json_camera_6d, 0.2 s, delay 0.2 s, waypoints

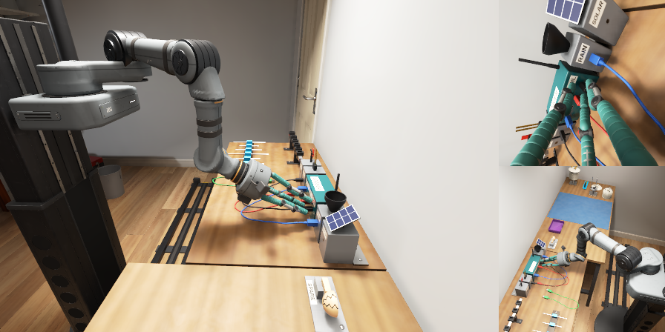R 157 113 689, 87 45 20, -24 74 -63, 26. Base. Camera 457, -1 -91 -42
{"arm": {"position": [0.157, 0.113, 0.689], "rotation": [0.430, -0.503, -0.750, -0.235, 0.739, -0.631], "gripper": 0.026}, "base": [0.000, 0.000, 0.000]}

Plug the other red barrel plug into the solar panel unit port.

{"arm": {"position": [0.129, 0.088, 0.698], "rotation": [0.429, -0.502, -0.751, -0.242, 0.736, -0.632], "gripper": 0.026}, "base": [0.000, 0.000, 0.000]}
